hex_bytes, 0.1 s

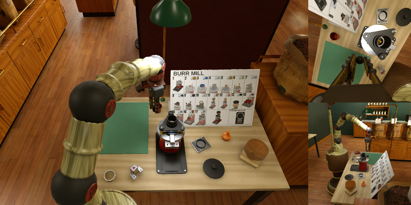R -3 812 692, 0 100 1, 40 1 -92, 25. Base. Camera 1084, -1 75 67, 100 1 0

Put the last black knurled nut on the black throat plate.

8B28DD7A37FA7F68A7E24800800800
